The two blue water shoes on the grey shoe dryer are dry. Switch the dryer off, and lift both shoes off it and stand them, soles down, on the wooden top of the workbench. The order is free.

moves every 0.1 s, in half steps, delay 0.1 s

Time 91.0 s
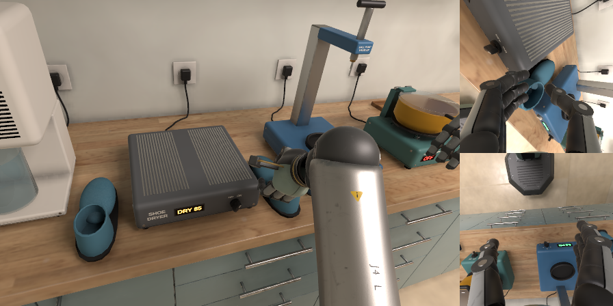C534 R633570369499600500405499468126t500425645i523574647m500574647r477574647e704483390 L535597370483566573517429569025t500522644i523480647m500480646r477480646e539580252

L489510460531456470500e597572448
L490510469524462476500e587572473
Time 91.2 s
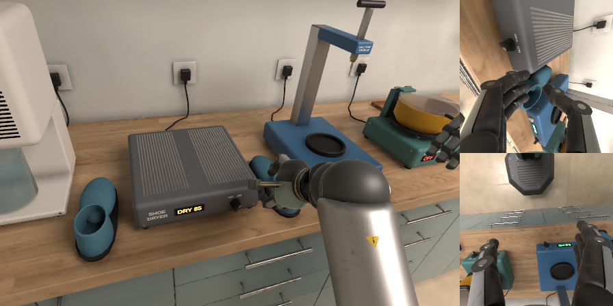C534 R632570369499600500405499468126t500425645i523574647m500574647r477574647e704483390 L533598365478561576497421562024t500521644i523480647m500480646r477480646e549586244

L493506478517472483500e574580513
L493504485514480488500e579610565
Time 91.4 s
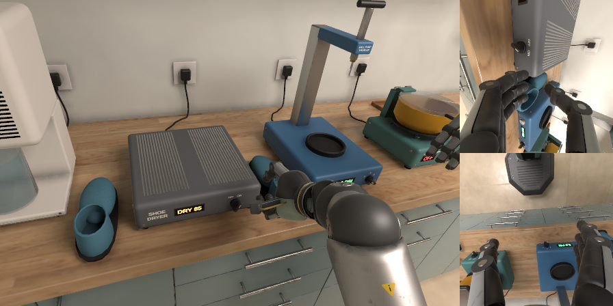C534 R633570369499600500405499468126t500425645i523574647m500574647r477574647e704483390 L532599361472556578481417552026t500522645i523479647m500478646r477479646e558594241

L495506489512484489500e588628615
L497508491512484486500e578596605
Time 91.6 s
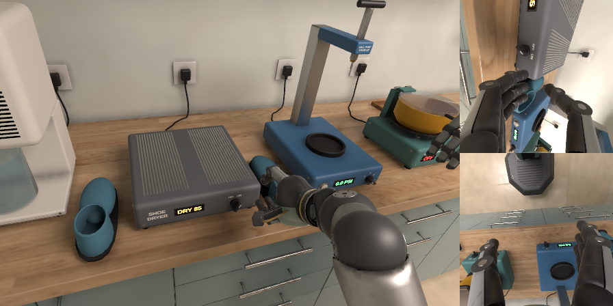C534 R633570369499600500405499468126t500425645i523574647m500574647r477574647e704483390 L531600360469553579472415546026t500523645i523478647m500478646r477479646e567605246

L496512488518480478500e569544531
L490518479527476468500e576512465
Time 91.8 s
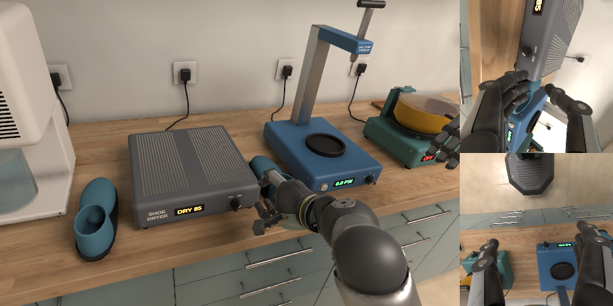C534 R632570369499600500405499468126t500425645i523574647m500574647r477574647e703483390 L530601359467550580466415539027t500523645i523478647m500478646r477479646e576617258

L486522475535476461500e582502450
L483526476539478459500e588510479
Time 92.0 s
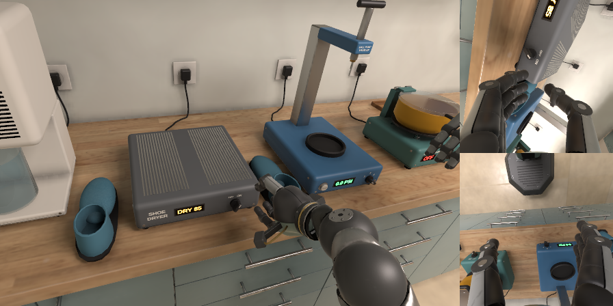C534 R633570369499600500405499468126t500425645i523574647m500574647r477574647e703483390 L529603358465547581452417528027t500523645i523478647m500478646r477479646e584618255

L481528482539478459500
L481532489539480459500
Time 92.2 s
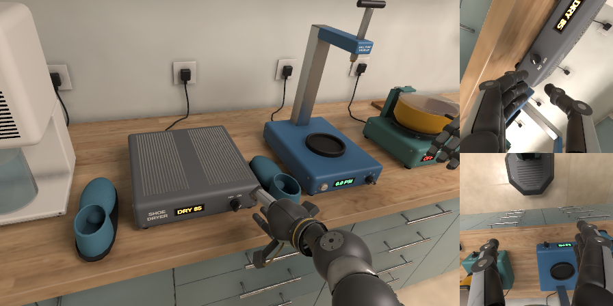C534 R633570369499600500405500468126t500425645i523574647m500574647r477574647e703483390 L527605355465541585438423511027t500523645i523478647m500478646r477479646e594619252

L480534493539480459500
L480534493539480459500
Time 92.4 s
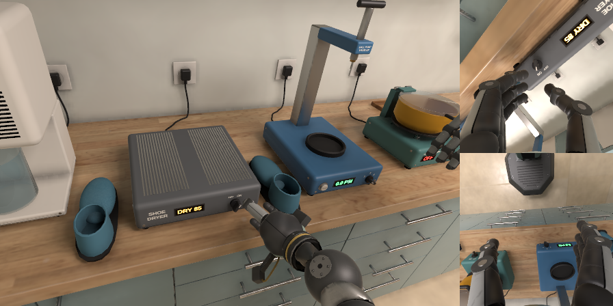C534 R633570369499600500405499468126t500425645i523574647m500574647r477574647e703483390 L524609354465534587426433496027t500523645i523478647m500478646r477479646e602622255

L485530494534484465500
L489522495524488476500
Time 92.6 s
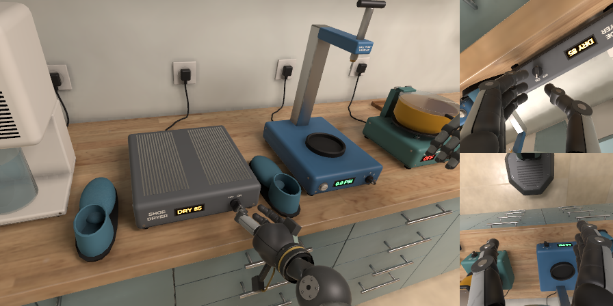C534 R632570369499600500405499468126t500425645i523574647m500574647r477574647e703483390 L522613353463527589417448481027t500523645i523478647m500478646r477479646e609623259

L494512498512492486500
hold
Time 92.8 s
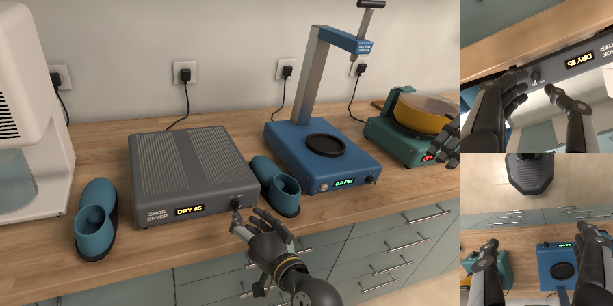C534 R632570369499600500405499468126t500425645i523574647m500574647r477574647e703483390 L520615353461522590413458473027t500523645i523478647m500478646r477479646e612624261

hold
L501498498500500500500
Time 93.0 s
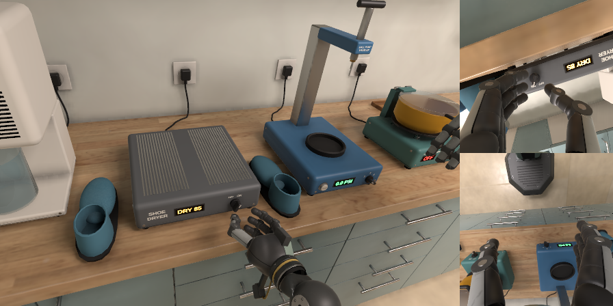C534 R632570369499600500405499468126t500425645i523574647m500574647r477574647e703483390 L520616353460521589413461471027t500523645i523478647m500478646r477479646e613625262

Li500501500m500501500
L499498509
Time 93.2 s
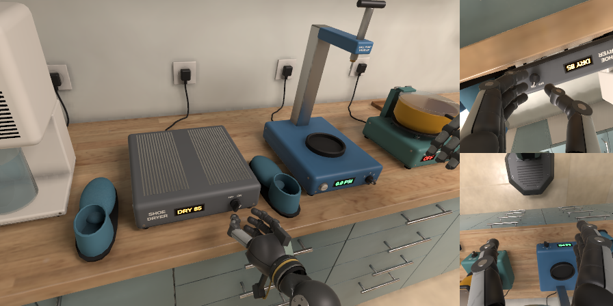C534 R633570369499600500405499468126t500425645i523574647m500574647r477574647e703483390 L520616353460521589413461471027t500523645i523478647m500478646r477479646e613625262

L494500525e489508526
L492502533
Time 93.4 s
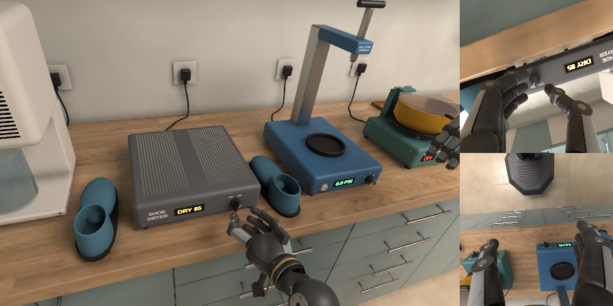C534 R633570369499600500405499468126t500425645i523574647m500574647r477574647e703483390 L519616355460521589413461471026t500523645i523479647m500479646r477479646e612625263

L492502533
L493502527
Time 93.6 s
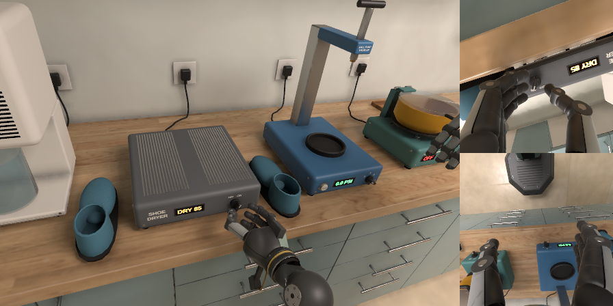C534 R632570369499600500405499468126t500425645i523574647m500574647r477574647e703483390 L518617359460521589413461471026t500523645i523479647m500479646r477479646e611626266

L496502524
L497500515
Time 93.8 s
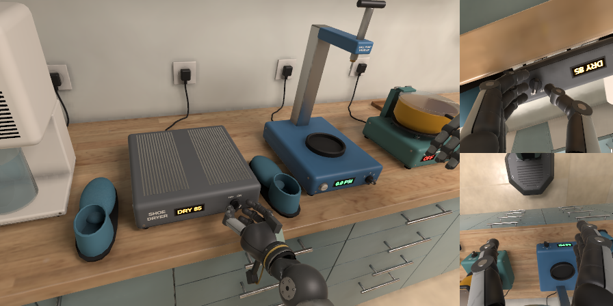C534 R632570369500600500405499468126t500425645i523574647m500574647r477574647e703483390 L517617362461521589413461471026t500523645i523479647m500479646r477479646e610626268

hold
hold
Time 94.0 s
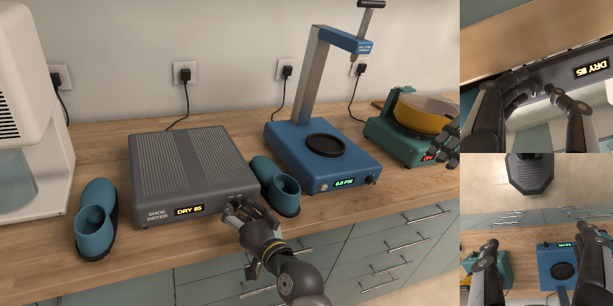C534 R632570369500600500405499468126t500425645i523574647m500574647r477574647e703483390 L516617363460521589413461471026t500523645i523479647m500479646r477479646e609627270

Lt500499500i500501500
Lt500496500i500504500m500503500r500504500
Lt500495500i500505500m500504500
Lt500495500i500505500m500504500r500505500
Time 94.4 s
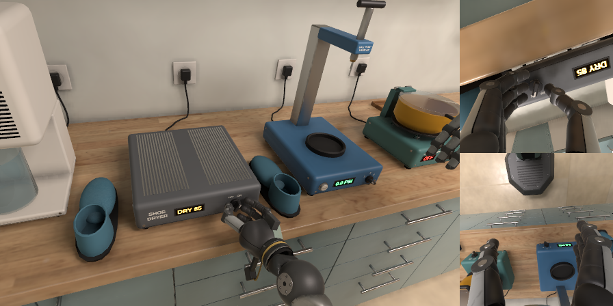C534 R633570369499600500405499468126t500425645i523574647m500574647r477574647e703483390 L516617363460521589413461471024t500522645i523480647m500480646r477479646e609627270

Lt500495500i500505500m500504500r500505500
Lt500495500i500505500m500504500r500505500
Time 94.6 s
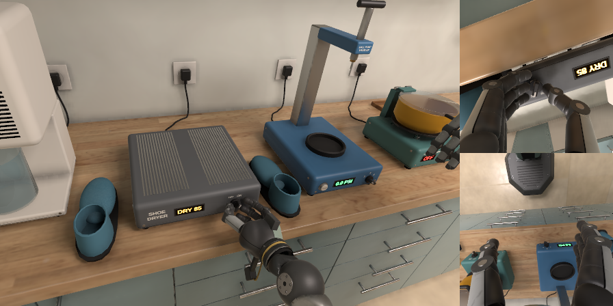C534 R633570369499600500405499468126t500425645i523574647m500574647r477574647e703483390 L517617363460521589413461471019t500519645i523484647m500482646r477482646e609627270

Lt500495500i500505500m500504500r500505500
Lt500495500i500505500m500504500r500505500
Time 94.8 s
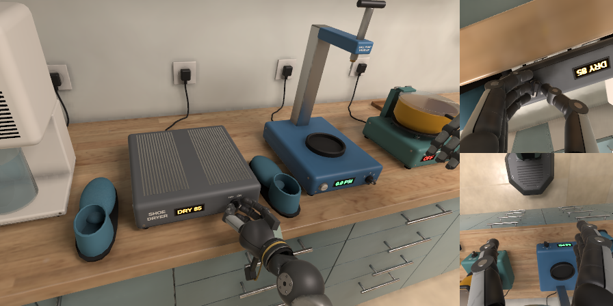C534 R632570369499600500405499468126t500425645i523574647m500574647r477574647e703483390 L517617363460521589413461471014t500516645i523486647m500484646r477485646e609627270

Lt500495500i500505500m500504500r500505500
Lt500495500i500505500m500499500r500505500
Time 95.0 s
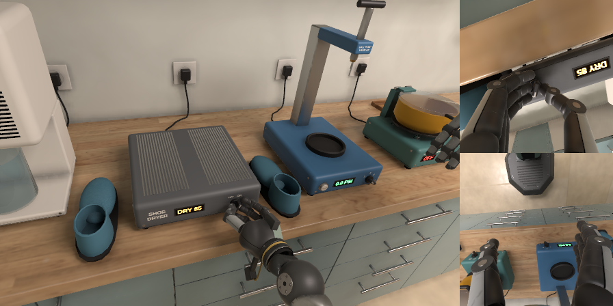C534 R633570369499600500405499468126t500425645i523574647m500574647r477574647e703483390 L517617363460521589413461471010t500514645i523489647m500486647r477488647e609627270

Lt500500499i500505500r500505500
Lt500501500i500504500r500505500
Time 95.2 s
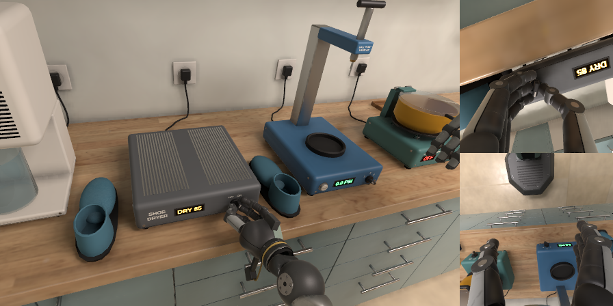C534 R633570369499600500405499468126t500425645i523574647m500574647r477574647e703483390 L517617363460521589413461471009t500512645i523492647m500486647r477490647e609627270

Lt500495498i500502499m500503499r500501499
Lt500489496i500503498m500506498r500503498
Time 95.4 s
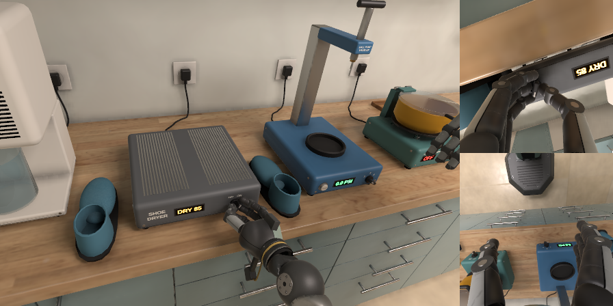C534 R632570369500600500405499468126t500425645i523574647m500574647r477574647e703483390 L516617363460521589413461471010t500513645i523494647m500485647r477493647e609627270

Lt500485494i500505497m500508498r500504497
L503498500504500491500t500488495i500503498r500503498
L503498500509500477500t500487494i500503499m500510497r500503499
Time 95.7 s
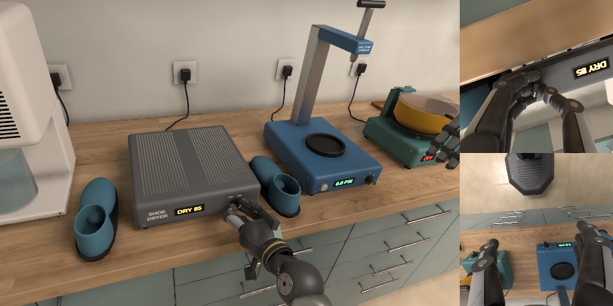C534 R632570369500600500405499468126t500425645i523574647m500574647r477574647e703483390 L516617363460521589413461471007t500510645i523497645m500485647r477495645e609627270

L503498500510500468500t500487494i500502499m500511496
L503498500511500466500t500486493i500502499m500512495r500502499
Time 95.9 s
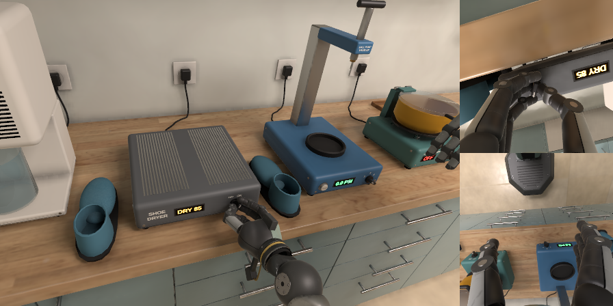C534 R632570369500600500405499468126t500425645i523574647m500574647r477574647e703483390 L516617363462522590410469470007t500510645i523499644m500484647r477497644e607627270

L503498500512500465500e481502506
L503498500512500465500m500513495r500502499
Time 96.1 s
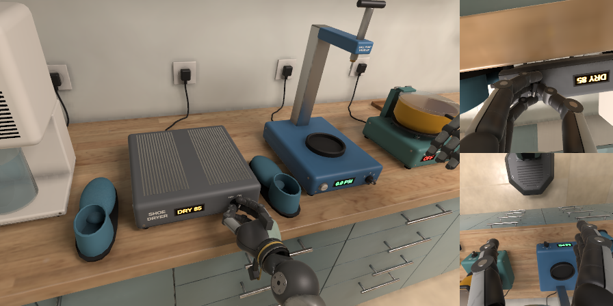C534 R632570369500600500405499468126t500425645i523574647m500574647r477574647e703483390 L516617363465523591407482469007t500509645i523500644m500484647r477498644e605627269

L503498500512500465500i500501500
L504498498513500468500
